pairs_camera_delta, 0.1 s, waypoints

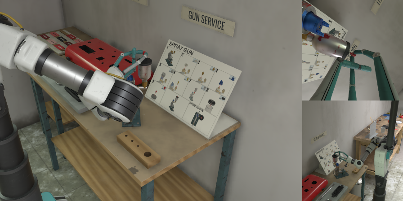R -32 -190 1288, 66 -59 46, -17 -72 -68, 39, tips 0 54 154, 11 5 200, -11 4 200. Base. Camera 814, 0 -84 -54

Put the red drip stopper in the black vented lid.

position x=+0 y=+8 z=+3 rotation rx=-0.3 ry=+1.2 rz=-1.9 grip=-15 index index_x=-11 index_y=-2 index_z=-3 middle middle_x=+11 middle_y=-1 middle_z=-3
